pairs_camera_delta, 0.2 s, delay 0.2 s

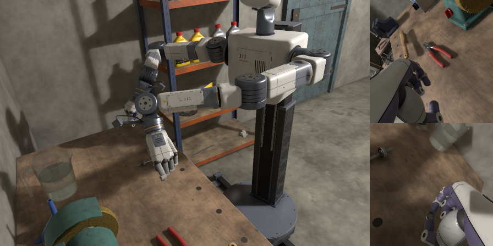R -205 7 1205, 8 86 50, -69 40 -60, 6, tips 18 32 106, 18 62 108, 6 44 64, -10 41 58, -22 41 52. L -75 163 843, 8 87 49, -37 -44 82, 17, tips 17 -24 106, 17 -69 108, 6 -43 74, -10 -40 66, -22 -39 60. Base. Camera 1015, -7 -87 -49

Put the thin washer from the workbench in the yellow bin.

R: position x=+0 y=-1 z=+1 rotation rx=-0.1 ry=-0.1 rz=+0.0 grip=-6 thumb thumb_x=+0 thumb_y=+2 thumb_z=-2 index index_x=+1 index_y=-5 index_z=-2 middle middle_x=+0 middle_y=+0 middle_z=+0 ring ring_x=+0 ring_y=+0 ring_z=+0 little little_x=+1 little_y=-1 little_z=+1 | L: position x=+0 y=-1 z=+1 rotation rx=-0.1 ry=+0.0 rz=+0.2 grip=+1 thumb thumb_x=+0 thumb_y=+0 thumb_z=+0 middle middle_x=+0 middle_y=+0 middle_z=-1 ring ring_x=+0 ring_y=+0 ring_z=+0 little little_x=+0 little_y=+0 little_z=+0 | base forward=-3 left=-11 turn_left=-14.6
